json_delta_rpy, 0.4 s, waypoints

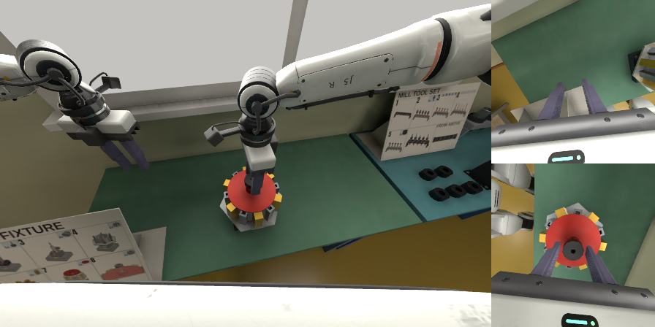R 393 -15 211, 0 0 -100, 98 22 0, 58. L 422 316 237, 0 0 -100, 0 -100 0, 42. Base. Head 1 52. Camera 145 1 605, 62 1 -79, 2 -100 0

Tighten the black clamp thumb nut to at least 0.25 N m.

{"right": {"position": {"x": -0.8, "y": 2.9, "z": -2.5}, "rotation": {"roll": -0.1, "pitch": -0.4, "yaw": 44.3}}, "left": {"position": {"x": 0.0, "y": 0.0, "z": -0.1}}}
